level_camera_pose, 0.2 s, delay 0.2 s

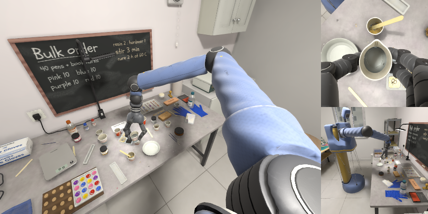R -168 662 581, -9 94 -32, -97 -1 25, 40, tips 0 -32 176, 15 30 178, -15 30 178. Base. Head -34 36. Camera 775, 0 59 81, 100 0 0
R458665395491594468403499525040t500500500i500500500m500500500 B500500500 E500500

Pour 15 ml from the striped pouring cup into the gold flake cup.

R458671391495598483403500525037t500501500i500499500
